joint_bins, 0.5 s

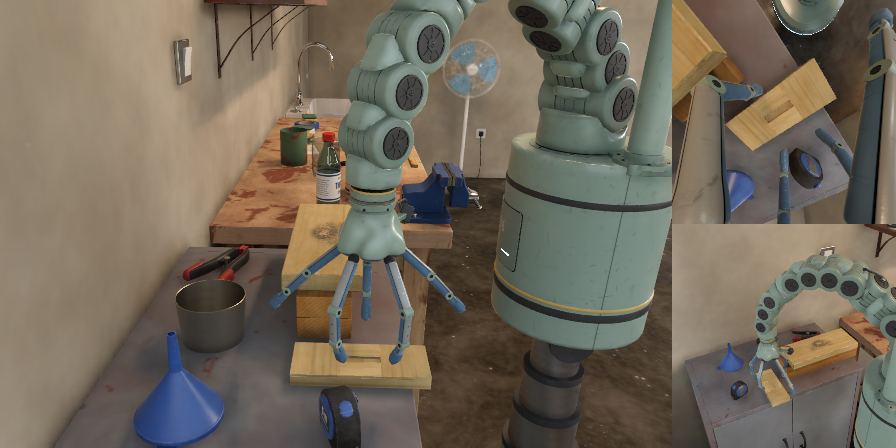R joints -34 18 -5 21 9 14 -53, 414 320 65, 0 0 -100, 0 100 0, 105, tips 0 -59 192, 138 -45 165, 34 47 192, -34 47 192, -138 -45 165. Torso joints 286. Camera 447 1001 502, 2 -93 -36, -100 -3 1

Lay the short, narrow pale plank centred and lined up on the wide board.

129 133 128 128 127 123 128 146 128 129 128 128 128 128 127 127 128 129 127 128 128 128 128 128
